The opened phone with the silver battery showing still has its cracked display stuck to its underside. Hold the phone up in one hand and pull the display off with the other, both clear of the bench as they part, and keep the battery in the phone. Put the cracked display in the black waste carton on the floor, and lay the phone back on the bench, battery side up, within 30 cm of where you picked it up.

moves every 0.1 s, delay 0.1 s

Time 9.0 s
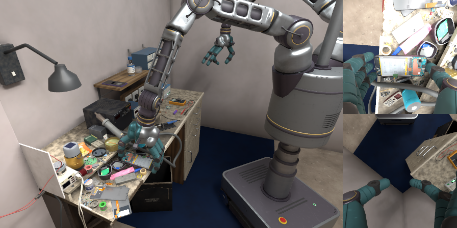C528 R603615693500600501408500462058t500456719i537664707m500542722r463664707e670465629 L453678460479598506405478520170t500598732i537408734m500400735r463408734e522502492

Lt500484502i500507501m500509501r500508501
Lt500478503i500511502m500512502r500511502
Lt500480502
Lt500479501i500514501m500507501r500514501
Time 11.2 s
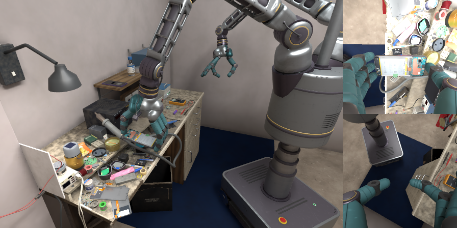C528 R599631649505589456400501491058t500456719i537664707m500542722r463664707e663481636 L460642462481598507407480529160t500595732i537409734m500407736r463409734e532474498

R494516452482510496500 L518455526501507495500
R493513454482509496500 L518454527502507495500
R493510456481509496500 L519454526502507495500
R492507458481509496500 L519454526501507496500
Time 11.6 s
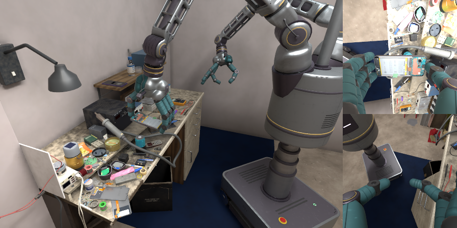C528 R597637629503576435400507503058t500456719i537664707m500542722r463664707e661492640 L468623472486598510409483538160t500595732i537409734m500407736r463409734e543458504

R492505460481509496500 L519455526501507496500
R491501461482509496500 L518455527501506495500
R491498463481508495500 L519456527501506495500
R490494465481508495500 L521458529501507495500
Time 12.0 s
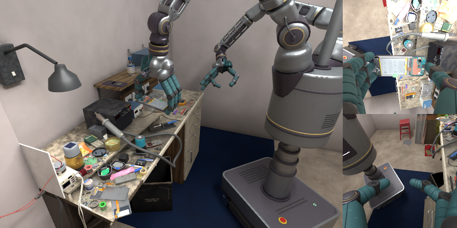C528 R593637611499558418402516513058t500456719i537664707m500542722r463664707e660505644 L476604483490599511412486545160t500595732i537409734m500407736r463409734e556443507

R490493466481508495500 L522460531501508495500
R490489468481508495500 L524464535502508495500
R489488469481507495500e501528505 L526468536502507495500
R489486471481507495500e501529505 L528472539502507495500
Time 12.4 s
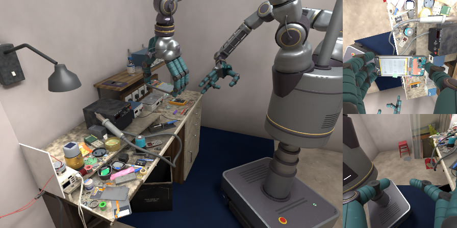C528 R589632597494536407405527517058t500456719i537664707m500542722r463664707e661516647 L486588496495599513417489554160t500595732i537409734m500407736r463409734e572432505

R489486472480507495500e503530505 L529476541501508495500
R490486476480507496500e505532506 L531481543501508495500
R490487480480506496500 L532484545501508495500
R491488484480506496500 L533490545502508495500
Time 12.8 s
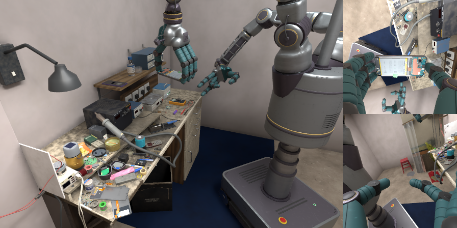C528 R585625586487511401409538516058t500456719i537664707m500542722r463664707e661527648 L498578512500599513422492562160t500595732i537409734m500407736r463409734e585425497

R491487487480506495500 L533493546502508495500
R493488491480506495500 L533495546502508496500
R493488495480506496500 L534495546501508496500
R494490499480506497500 L534496545502507496500
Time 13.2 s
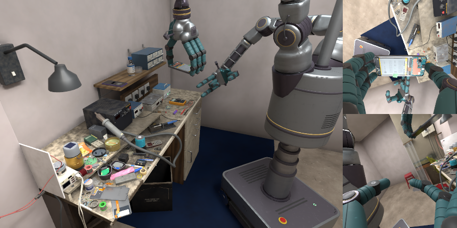C528 R581619581481489402412547512058t500456719i537664707m500542722r463664707e663540649 L510575528505599514428494569160t500595732i537409734m500407736r463409734e592423492

R494489503479505497500 L533496546502507495500
R496490507479504497500 L532496546502507495500
R496490510479504497500 L533496546502508496500
R497490514479505497500 L533496545502508496500
